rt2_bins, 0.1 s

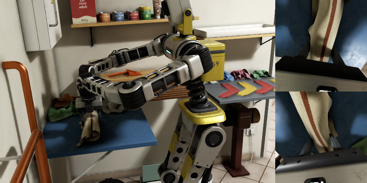R 490 -91 68, 0 0 -100, 100 1 0, 54. L 487 45 69, 0 -14 -99, -100 -1 1, 64. Base. Camera 418 1219 588, -12 -94 -31, -99 14 -5

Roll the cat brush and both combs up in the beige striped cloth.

0 130 128 132 128 128 128 134 129 128 132 128 128 128 111 128 128 128
